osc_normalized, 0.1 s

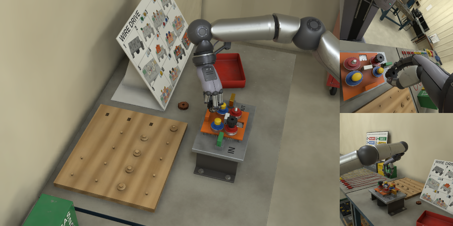R 509 -214 194, 1 0 -100, -39 92 0, 21, tips 13 23 104, 20 57 106, 5 56 105, -8 36 47. Base. Camera 534 732 1075, 7 -71 -70, -99 -10 1

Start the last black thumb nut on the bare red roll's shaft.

[-0.095, -0.071, -0.001, -0.001, -0.002, 0.152, 0.85, 0.000, 0.000, 0.000, 0.000, 0.000, 0.000, 0.000, 0.000, 0.000, 0.000, 0.000, 0.000, 0.000, 0.000, 0.000]
